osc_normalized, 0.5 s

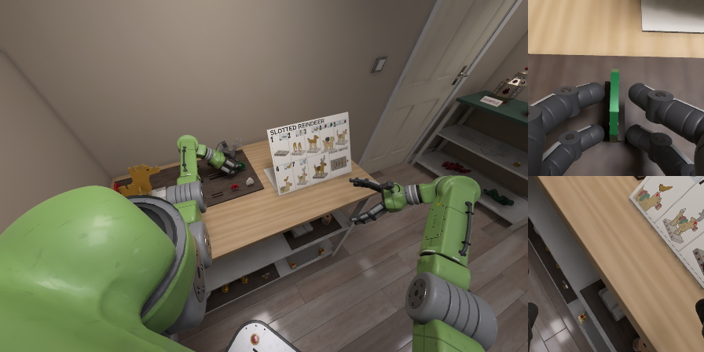R 624 -12 141, -9 78 -62, 89 34 29, 126, tips 18 -74 147, 18 74 147, -18 74 147, -18 -74 147. L 613 539 50, 60 -41 -68, -56 -83 0, 17, tips 19 16 146, 18 -17 147, -18 -17 146, -18 17 146. Base. Head 33 45. Camera 104 46 678, 59 38 -71, 54 -84 0

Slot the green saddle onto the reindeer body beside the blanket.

[0.000, 0.000, 0.000, 0.000, 0.000, 0.000, -1.00, 0.000, 0.000, 0.000, 0.000, 0.000, 0.000, 0.000, 0.000, 0.000, 0.000, 0.000, 0.000, 0.003, 0.000, 0.007, 0.000, 0.000, 0.000, 0.72, 0.000, 0.000, 0.000, 0.000, 0.000, 0.000, 0.000, 0.000, 0.000, 0.000, 0.000, 0.000, 0.000, 0.000, 0.000, 0.000, 0.000]
